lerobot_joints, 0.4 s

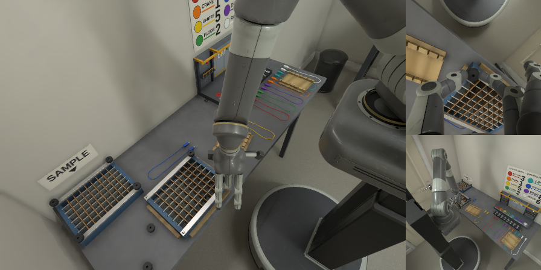R joints -41 42 -2 129 7 10 -94, 361 246 869, 0 0 -100, -54 84 0, 21, tips 0 -24 175, 30 106 171, 0 21 178, -30 104 172. Torso joints 884. Base. Camera 165 565 1556, 43 -47 -77, -79 -61 -7
{"j1.pos": -41.0, "j2.pos": 42.5, "j3.pos": -1.9, "j4.pos": 129.0, "j5.pos": 6.6, "j6.pos": 9.9, "j7.pos": -94.3, "grip.pos": 14, "thumb_x.pos": 0.0, "thumb_y.pos": -23.6, "thumb_z.pos": 175.5, "index_x.pos": 30.3, "index_y.pos": 105.6, "index_z.pos": 170.9, "middle_x.pos": 0.0, "middle_y.pos": 21.0, "middle_z.pos": 177.6, "ring_x.pos": -30.3, "ring_y.pos": 104.1, "ring_z.pos": 172.2, "t1.pos": 884.0, "forward.pos": 0.0, "left.pos": 0.0, "turn_left.pos": 0.0}

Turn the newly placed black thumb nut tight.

{"j1.pos": -47.2, "j2.pos": 42.8, "j3.pos": -8.4, "j4.pos": 128.7, "j5.pos": 30.3, "j6.pos": 12.0, "j7.pos": -69.7, "grip.pos": 4, "thumb_x.pos": 0.0, "thumb_y.pos": -8.7, "thumb_z.pos": 170.6, "index_x.pos": 30.3, "index_y.pos": 97.6, "index_z.pos": 174.9, "middle_x.pos": 0.0, "middle_y.pos": -1.0, "middle_z.pos": 168.5, "ring_x.pos": -30.3, "ring_y.pos": 100.1, "ring_z.pos": 174.2, "t1.pos": 883.3, "forward.pos": -0.1, "left.pos": 0.0, "turn_left.pos": 0.0}
